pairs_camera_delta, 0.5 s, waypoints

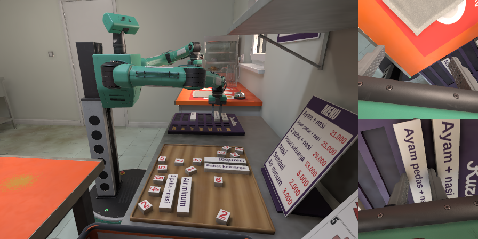R 241 -32 1280, 2 95 31, 99 2 -11, 33. L 112 -314 1468, 1 95 31, 58 25 -78, 110. Base. Camera 424, -2 -95 -32

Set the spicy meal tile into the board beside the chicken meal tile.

R: position x=+0 y=+3 z=+2 rotation rx=+0.0 ry=+0.0 rz=-0.1 grip=-10 | L: position x=+0 y=+0 z=+0 rotation rx=+0.1 ry=+0.0 rz=+0.0 | base forward=+0 left=+1 turn_left=+0.0
